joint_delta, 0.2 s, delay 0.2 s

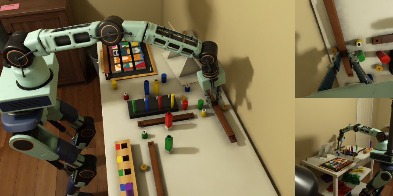R joints 8 74 -19 36 24 60 65, 768 -166 853, 22 1 -97, -97 -6 -22, 24. Torso joints 356. Base. Camera 385 -901 1730, 8 68 -73, 99 -17 -4

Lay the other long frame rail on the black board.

R492317561726474484247487 B500500500
